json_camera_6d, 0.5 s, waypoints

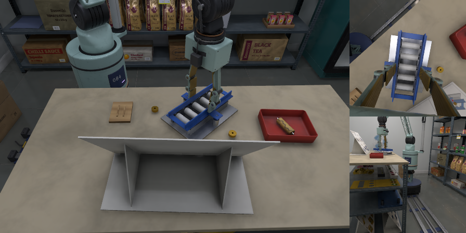R 99 -62 860, -1 71 71, 70 51 -50, 83. Base. Camera 1495, 1 -70 -71
{"arm": {"position": [0.099, -0.062, 0.860], "rotation": [0.716, -0.491, 0.496, 0.698, 0.511, -0.502], "gripper": 0.083}, "base": [0.000, 0.000, 0.000]}

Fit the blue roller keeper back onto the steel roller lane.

{"arm": {"position": [0.099, -0.054, 0.867], "rotation": [0.716, -0.490, 0.497, 0.698, 0.508, -0.504], "gripper": 0.075}, "base": [0.000, 0.000, 0.000]}
